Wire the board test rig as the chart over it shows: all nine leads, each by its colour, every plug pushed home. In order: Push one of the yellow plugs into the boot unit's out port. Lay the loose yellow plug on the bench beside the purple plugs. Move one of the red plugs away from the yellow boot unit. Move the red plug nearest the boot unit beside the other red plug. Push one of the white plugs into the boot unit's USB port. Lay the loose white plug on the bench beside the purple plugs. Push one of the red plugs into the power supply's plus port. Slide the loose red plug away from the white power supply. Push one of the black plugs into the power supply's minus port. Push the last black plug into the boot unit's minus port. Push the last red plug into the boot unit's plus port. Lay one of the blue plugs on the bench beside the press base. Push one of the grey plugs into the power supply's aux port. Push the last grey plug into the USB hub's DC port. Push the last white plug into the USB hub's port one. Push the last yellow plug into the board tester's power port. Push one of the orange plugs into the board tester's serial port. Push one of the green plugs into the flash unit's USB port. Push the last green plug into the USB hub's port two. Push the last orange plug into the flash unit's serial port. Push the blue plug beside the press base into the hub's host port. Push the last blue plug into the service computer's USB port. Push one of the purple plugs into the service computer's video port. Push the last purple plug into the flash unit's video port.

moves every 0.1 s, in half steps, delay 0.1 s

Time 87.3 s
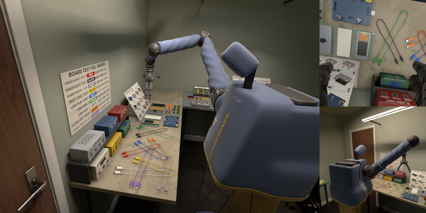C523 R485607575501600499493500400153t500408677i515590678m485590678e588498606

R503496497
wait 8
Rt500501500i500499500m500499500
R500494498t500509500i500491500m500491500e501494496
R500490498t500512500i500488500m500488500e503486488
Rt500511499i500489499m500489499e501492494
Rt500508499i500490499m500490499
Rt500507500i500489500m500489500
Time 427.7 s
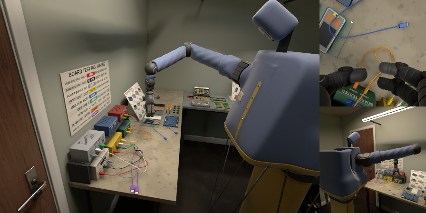C523 R488642544499600500537500407019t500479658i515520660m485519660e562520613

R568534507500426498500
R564534508500426498500e538516522
R564534508500426500500
R565532506500426500500
R566534508500426500500
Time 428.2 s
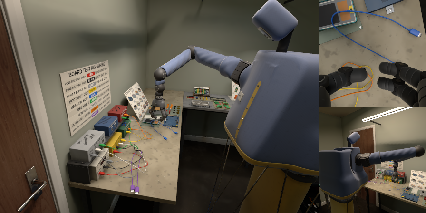C523 R507653547500600500589500455019t500479658i515520660m485519660e573525620

R564534508500426500500e543522519
R566534508502426500500e541520517
R570536507502426500500e550526521
R574540508500428498500e554530522
R578540511500432500500e559532519
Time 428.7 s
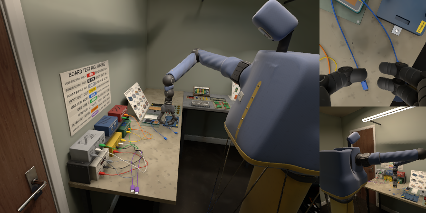C523 R523662550499600500598501518019t500479658i515520660m485519660e585531625

R578540509500436500500e565536520
R566534506500452500500e565540520
R550526504500468500500e554540516
R528514503500484500500
hold
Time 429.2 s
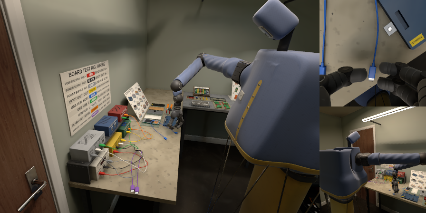C523 R543673552500600500575500566019t500479658i515520660m485519660e600540630

hold
hold
hold
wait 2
R500498498
hold
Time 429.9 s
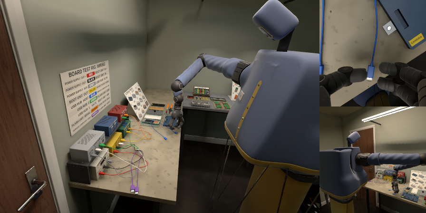C523 R543673553500600500575500566019t500479658i515520660m485519660e602541630

R500498498
hold
hold
R507504489500508500500
R511512482502516500500e496518499
R508518485502512500500e498526500
